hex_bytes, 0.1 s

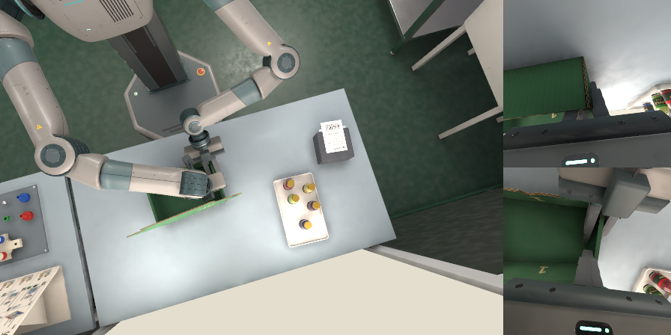R -132 1059 87, 10 99 4, 94 -11 32, 0. L -131 1107 123, 22 75 -63, 94 0 33, 17. Base. Camera 1132, 0 99 15, 100 0 0

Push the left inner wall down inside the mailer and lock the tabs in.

8088017F9800800800FFF8028007F5800800800CFA806800800
